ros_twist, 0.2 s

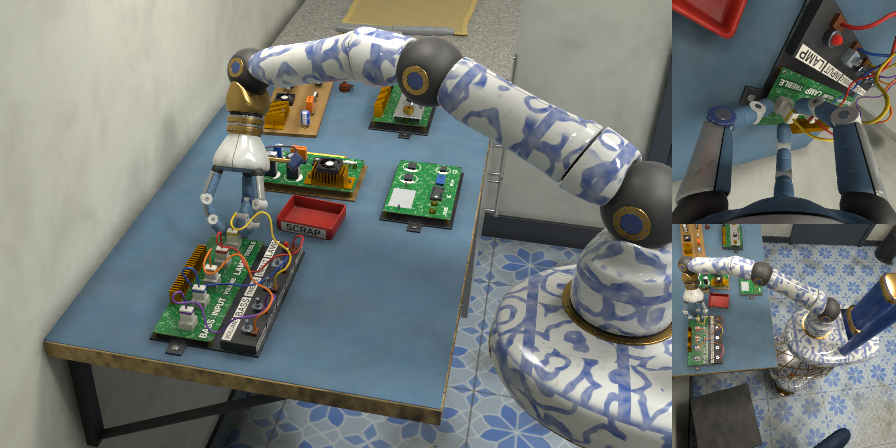R 655 -86 44, -3 53 -85, 1 85 53, 29, tips 0 -22 146, 20 12 146, -20 11 146. Base. Camera 234 990 830, 19 -80 -56, -97 -23 1

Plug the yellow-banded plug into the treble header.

twist: {linear: {x: 0.001, y: -0.007, z: 0.015}, angular: {x: 0.00, y: 0.00, z: 0.00}}
gripper: {position: 0.028}
thumb: {thumb_x: 0.000, thumb_y: 0.000, thumb_z: 0.000}
index: {index_x: 0.000, index_y: 0.000, index_z: 0.000}
middle: {middle_x: 0.000, middle_y: 0.000, middle_z: 0.000}
cmd_vel: {linear: {x: 0.000, y: 0.000}, angular: {z: 0.00}}
